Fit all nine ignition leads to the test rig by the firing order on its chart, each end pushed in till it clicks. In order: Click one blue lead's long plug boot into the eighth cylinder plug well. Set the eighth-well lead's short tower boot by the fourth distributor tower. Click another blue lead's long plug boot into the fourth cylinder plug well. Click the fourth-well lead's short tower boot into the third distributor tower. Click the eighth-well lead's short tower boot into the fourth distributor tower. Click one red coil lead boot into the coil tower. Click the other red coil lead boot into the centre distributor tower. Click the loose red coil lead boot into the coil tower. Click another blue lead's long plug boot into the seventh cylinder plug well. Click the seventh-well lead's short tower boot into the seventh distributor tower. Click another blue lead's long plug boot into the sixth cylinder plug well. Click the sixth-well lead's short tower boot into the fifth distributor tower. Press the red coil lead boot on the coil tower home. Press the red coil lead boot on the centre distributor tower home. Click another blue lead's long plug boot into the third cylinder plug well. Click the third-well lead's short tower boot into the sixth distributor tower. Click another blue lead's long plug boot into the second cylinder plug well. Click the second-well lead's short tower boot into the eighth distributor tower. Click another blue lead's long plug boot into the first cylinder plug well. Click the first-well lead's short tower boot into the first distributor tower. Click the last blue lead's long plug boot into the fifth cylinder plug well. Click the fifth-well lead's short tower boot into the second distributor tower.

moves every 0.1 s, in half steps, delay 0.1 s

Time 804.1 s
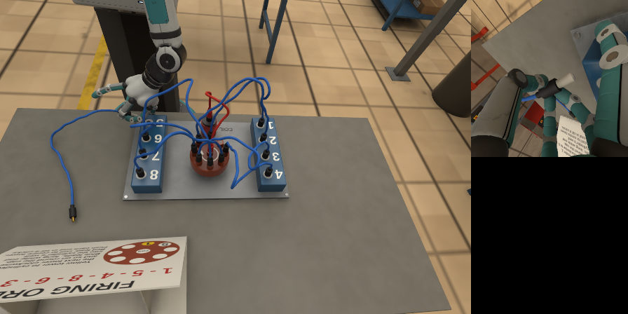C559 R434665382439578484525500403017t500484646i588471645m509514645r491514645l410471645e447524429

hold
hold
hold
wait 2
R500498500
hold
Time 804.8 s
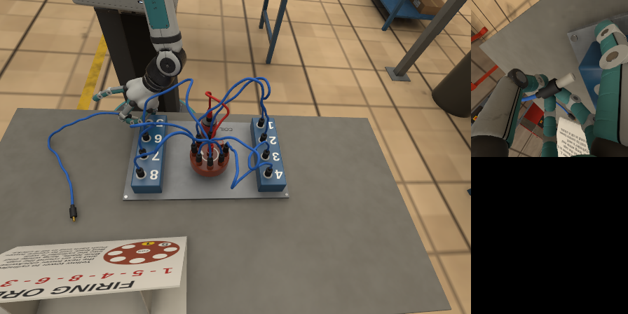C559 R434666382439578484525500403017t500484646i588471645m509514645r491514645l410471645e448525428

hold
hold
R507504505
R512508507502500499500
R512504505
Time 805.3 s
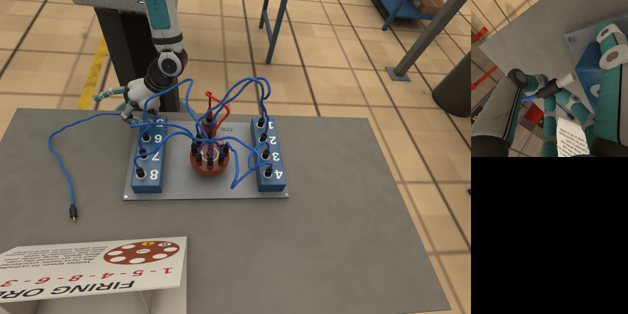C559 R435667382439578485525500403017t500484646i587472646m509514645r491514645l410471645e449526428

R507500505
R506496504
R508490503
R508488503
R510490502
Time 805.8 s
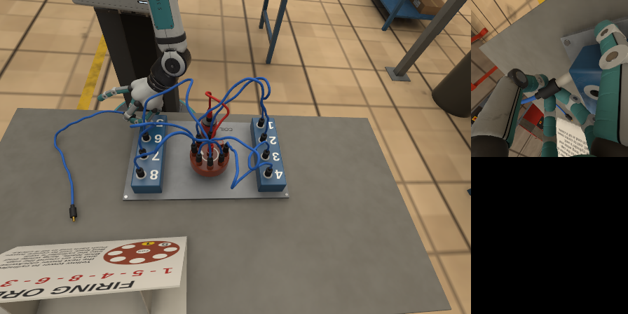C559 R437666383439578485525501403017t500484646i588471645m508514645r491514645l410471645e450525429

R510490502m497492496r504493497
R511490504
hold
R504496503499500498500
Rm499492497r503492496
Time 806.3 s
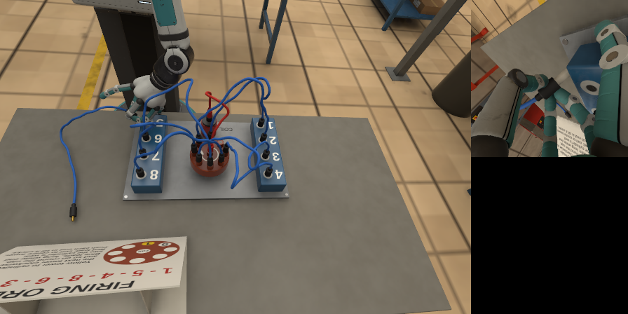C559 R439665384439578485525501403016t500484646i588471645m507514645r492514645l410471645e450525430

hold
R500500500
hold
hold
hold
